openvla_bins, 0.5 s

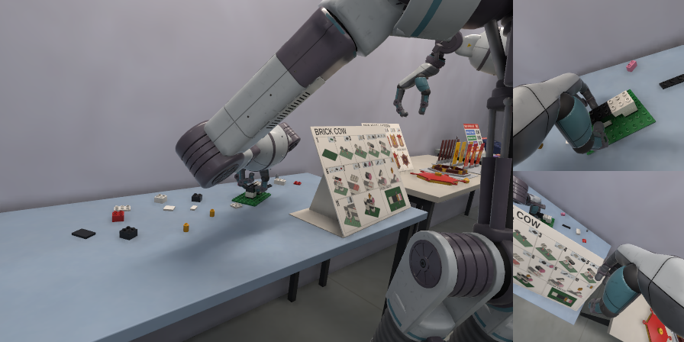R 579 -224 1167, 6 100 8, -65 -2 76, 45, tips 21 26 153, 30 90 155, 5 91 154. L -23 74 1186, -10 96 27, 91 19 -36, 17, tips 24 -31 133, 26 -83 135, 9 -55 79. Base. Camera 394, 9 -97 -24

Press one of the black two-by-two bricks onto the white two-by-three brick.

128 128 128 128 128 128 96 128 128 128 128 128 128 128 128 128 114 93 114 127 121 126 72 127 134 131 125 120 132 128 128 139 128 128 128
